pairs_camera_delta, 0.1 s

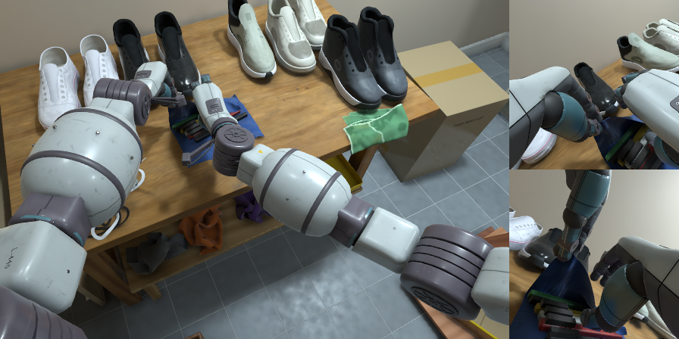R -134 -168 921, -20 -10 97, -20 -97 -14, 56, tips 21 20 153, 30 96 155, 6 96 154. L -214 -177 877, 11 27 96, 16 95 -29, 0, tips 22 -52 154, 30 -67 156, 6 -60 154. Base. Camera 1495, 1 -56 -83

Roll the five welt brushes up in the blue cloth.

R: position x=-8 y=-15 z=+9 rotation rx=+0.8 ry=+0.5 rz=+0.9 grip=+1 thumb thumb_x=+0 thumb_y=+1 thumb_z=+0 index index_x=+0 index_y=+0 index_z=+0 middle middle_x=+0 middle_y=+0 middle_z=+0 | L: position x=+0 y=-1 z=+0 thumb thumb_x=+1 thumb_y=-16 thumb_z=-6 index index_x=-1 index_y=+12 index_z=-5 middle middle_x=+0 middle_y=+5 middle_z=-2 | base forward=+0 left=+0 turn_left=+0.0
